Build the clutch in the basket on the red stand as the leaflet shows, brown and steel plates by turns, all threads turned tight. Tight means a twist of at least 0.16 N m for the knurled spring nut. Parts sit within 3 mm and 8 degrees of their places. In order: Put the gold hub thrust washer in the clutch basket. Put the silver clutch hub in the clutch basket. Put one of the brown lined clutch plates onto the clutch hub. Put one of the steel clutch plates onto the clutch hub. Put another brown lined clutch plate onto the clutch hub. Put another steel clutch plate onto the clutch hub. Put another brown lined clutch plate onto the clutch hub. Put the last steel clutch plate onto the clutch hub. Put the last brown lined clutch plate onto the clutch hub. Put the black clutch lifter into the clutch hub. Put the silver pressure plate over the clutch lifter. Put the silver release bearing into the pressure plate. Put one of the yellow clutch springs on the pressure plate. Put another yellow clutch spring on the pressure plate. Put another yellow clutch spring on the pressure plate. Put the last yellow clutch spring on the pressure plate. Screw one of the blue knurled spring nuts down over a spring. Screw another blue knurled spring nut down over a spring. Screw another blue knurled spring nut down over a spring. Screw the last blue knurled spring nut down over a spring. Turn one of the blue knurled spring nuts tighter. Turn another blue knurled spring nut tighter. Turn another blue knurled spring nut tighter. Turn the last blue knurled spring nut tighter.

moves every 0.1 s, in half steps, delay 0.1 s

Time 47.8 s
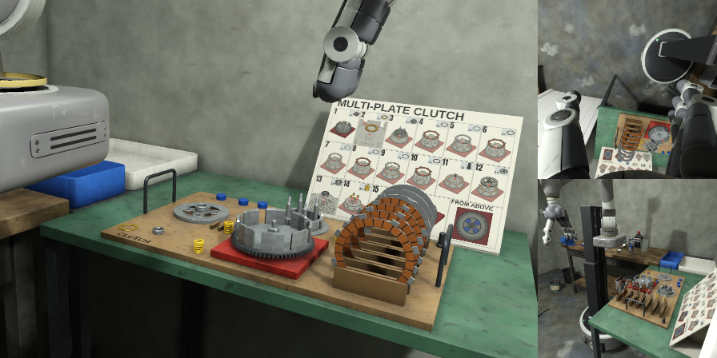C515 R536501330500600500404500528152t500408676i530590678m500590678r470590678e459395380

hold
B500500496
B500500486
B500500471
R500500498 B500500458
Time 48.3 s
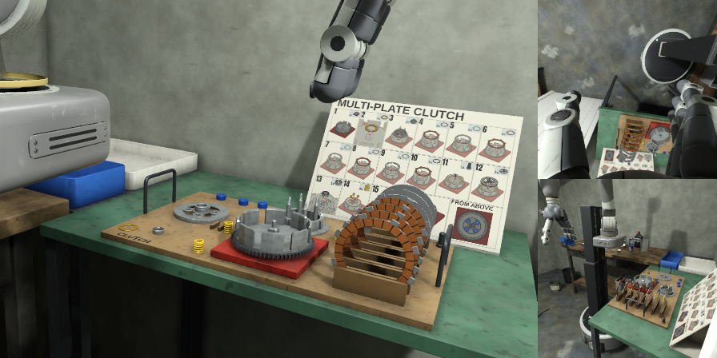C515 R535501326500600500405500532152t500408676i530590678m500590678r470590678e460395379

B500500447
R498500498 B500500438
B500500431
B500500428
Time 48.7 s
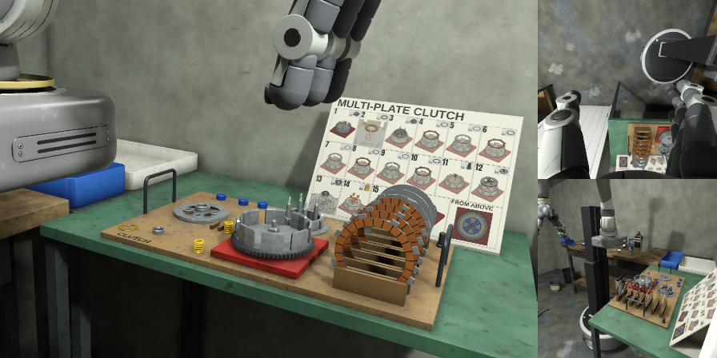C515 R527501309500600500411500546152t500408676i530590678m500590678r470590678e461395374

B500500427
R500500500 B500500430
B500500435
B500500443
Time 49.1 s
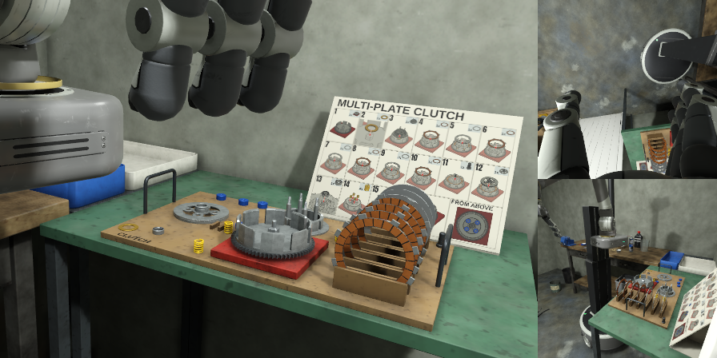C515 R511501286500600500425500566152t500408676i530590678m500590678r470590678e463395364

B500500453
B500500465
B500500478
R502500502
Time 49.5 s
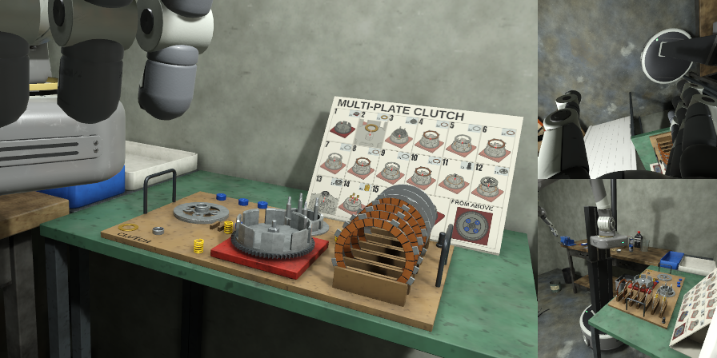C515 R502501277500600500433500574152t500408676i530590678m500590678r470590678e462395360

hold
hold
hold
hold
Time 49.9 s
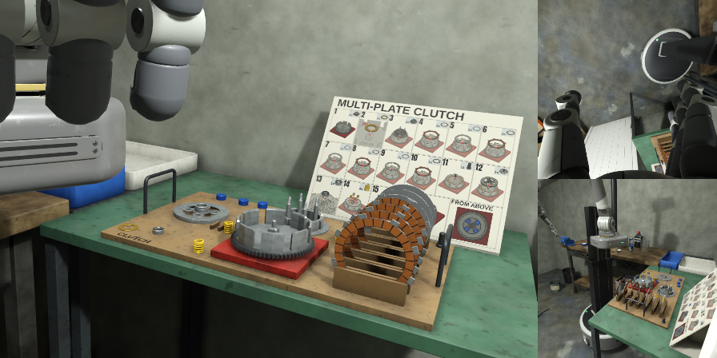C515 R501501276500600500433500574152t500408676i530590678m500590678r470590678e462395359

R500502500
R500510500e500510500
R500524500e500526500
R500540500e500538500
R500550500e504542499
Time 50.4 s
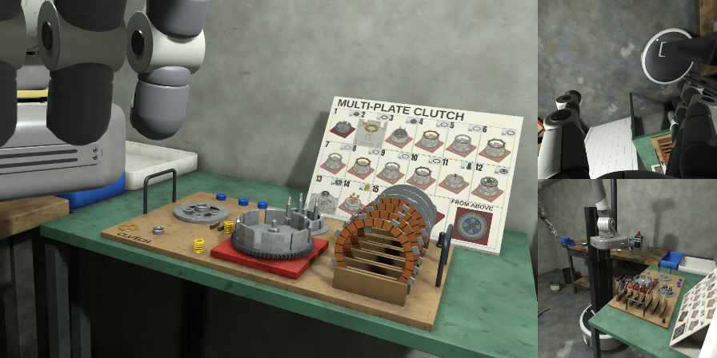C515 R501504276500600500433500574152t500408676i530590678m500590678r470590678e463397359

R500548500e502542500
R500544500e500542500
R500540500e500542500
R500540500e500540500
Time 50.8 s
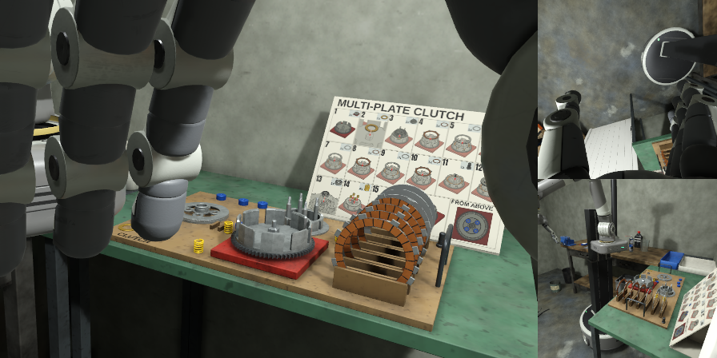C515 R501514277500600500433500574152t500408676i530590678m500590678r470590678e463407359

R500538500e498540500
R500532500e494540503
R500518500e494530503
hold
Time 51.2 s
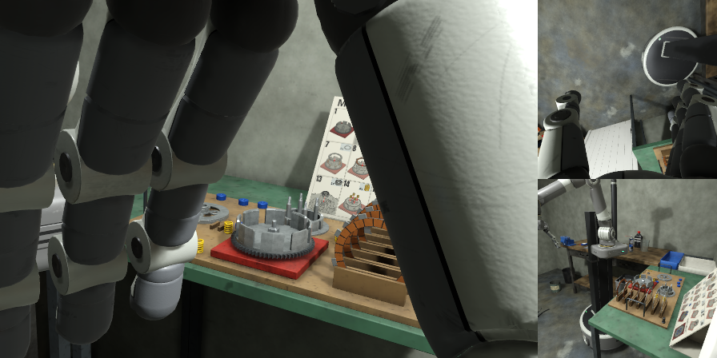C515 R501523276500600500433500574152t500408676i530590678m500590678r470590678e463416359

hold
hold
hold
hold
